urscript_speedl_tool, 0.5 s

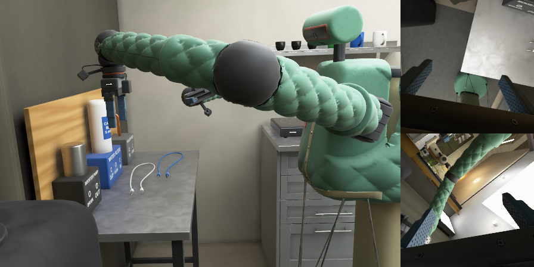R 22 124 1283, 31 -13 -94, 89 -30 34, 110. L -246 161 990, 0 100 0, 2 0 100, 110. Base. Camera 523, -1 21 98, 100 4 0

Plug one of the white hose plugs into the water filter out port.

speedl(in_tool([-0.024, -0.074, -0.004, 0.39, -0.60, 1.29]), a=5) # right
rq_move(0) # right
speedl(in_tool([0.000, 0.000, 0.000, 0.00, 0.00, 0.00]), a=5) # left
rq_move(0) # left
set_base([0.000, 0.000, 0.000])
